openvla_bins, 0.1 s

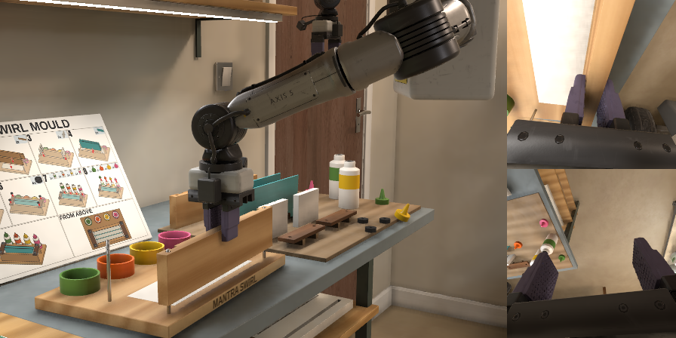R 222 -347 2068, 0 99 16, 56 -14 82, 94. L -51 101 1101, 1 99 16, 89 7 -45, 18. Base. Camera 388, 0 -99 -16

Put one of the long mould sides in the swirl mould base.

128 128 128 128 128 128 255 128 132 129 128 128 128 92 128 128 128
